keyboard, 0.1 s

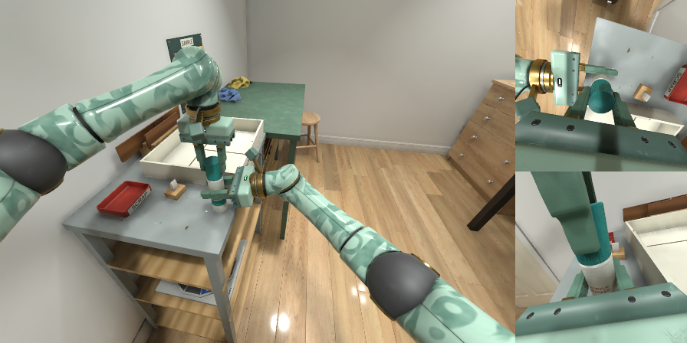R -129 372 418, -98 19 10, 10 -1 99, 39. L -109 299 418, 1 100 0, -98 1 18, 38. Base. Camera 443, 0 60 80, 100 0 0

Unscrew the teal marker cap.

R> x15 L> q13 x14
